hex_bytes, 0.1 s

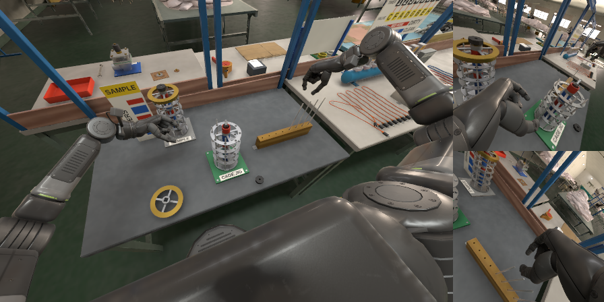R 344 364 564, -3 100 4, -67 -5 74, 12, tips 15 28 124, 15 66 125, 6 43 74, -10 40 66, -21 39 59. L -196 443 390, 81 58 -13, -15 0 -99, 29, tips 15 -16 125, 15 -76 125, 6 -44 74, -10 -40 66, -21 -39 60. Base. Head -21 54. Camera 684, 0 82 57, 100 0 0

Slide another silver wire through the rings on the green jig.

7EF7F58877F37FD814E0B800800800800800800800800800800800800800800800800800800800800800B36800800800800800800800800800800800800800800800800800800800800
